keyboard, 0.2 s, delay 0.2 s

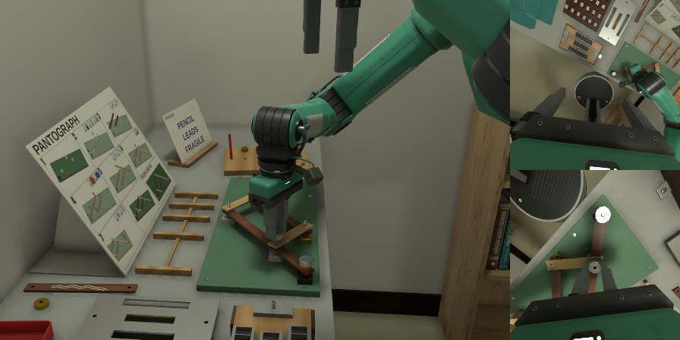R 38 501 865, 0 100 0, -61 0 -79, 22. L 90 124 659, 0 100 0, -21 0 98, 110. Base. Camera 1361, 0 40 92, 100 0 0

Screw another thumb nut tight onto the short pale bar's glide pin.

R> d1 f3 x22
